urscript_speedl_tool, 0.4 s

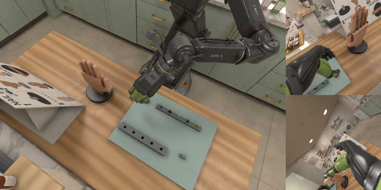R -348 302 731, 45 -17 -88, -89 -5 -45, 96, tips 15 -12 123, 21 106 124, 4 106 125, -13 107 122, -28 104 102. L -8 536 324, -23 95 20, 68 1 73, 49, tips 15 -14 124, 21 -77 126, 4 -80 125, -13 -79 122, -28 -81 109. Base. Camera 643, 1 87 48, 100 -1 0

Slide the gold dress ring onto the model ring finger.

speedl(in_tool([0.000, 0.000, 0.001, 0.00, 0.00, 0.00]), a=5) # right
rq_move(0) # right
set_thumb([0.000, 0.000, 0.000]) # right
set_index([0.000, 0.000, 0.000]) # right
set_middle([0.000, 0.000, 0.000]) # right
set_ring([0.000, 0.000, 0.000]) # right
set_little([0.000, 0.000, 0.000]) # right
speedl(in_tool([-0.098, 0.046, 0.095, -0.05, -0.11, 0.15]), a=5) # left
rq_move(127) # left
set_thumb([0.000, 0.009, 0.001]) # left
set_index([0.000, -0.007, 0.001]) # left
set_middle([0.000, 0.002, 0.001]) # left
set_ring([0.000, 0.000, 0.000]) # left
set_little([0.000, 0.000, 0.000]) # left
set_base([0.000, 0.000, 0.000])
